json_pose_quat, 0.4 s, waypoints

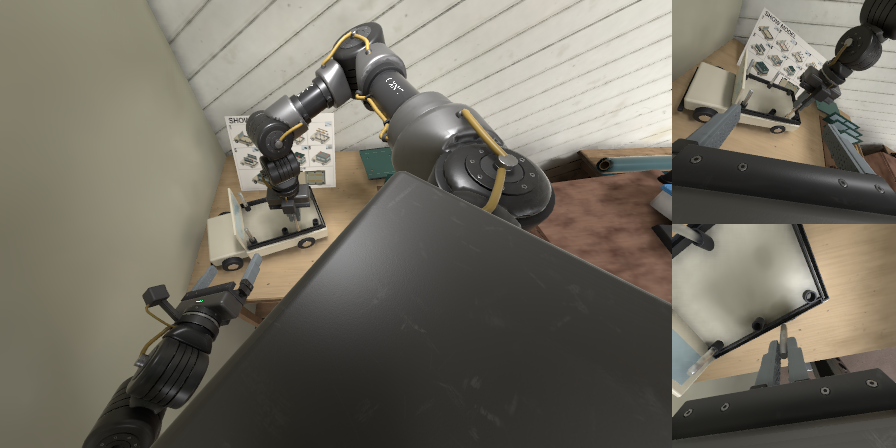R 440 -292 201, -1 -1 -100, -74 -67 1, 11. L 386 -68 317, 52 -77 -38, -68 -64 36, 110. Base. Head -52 57. Camera 93 -55 787, 33 -42 -84, -79 -62 0
{"right": {"position": [0.440, -0.292, 0.201], "rotation": [0.005, 0.914, -0.405, -0.004], "gripper": 0.011}, "left": {"position": [0.386, -0.068, 0.317], "rotation": [0.355, 0.795, -0.236, 0.431], "gripper": 0.110}, "base": [0.000, 0.000, 0.000], "head": [-0.908, 1.003]}

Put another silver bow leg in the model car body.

{"right": {"position": [0.481, -0.266, 0.209], "rotation": [0.004, 0.914, -0.405, -0.002], "gripper": 0.000}, "head": [-0.906, 1.002]}
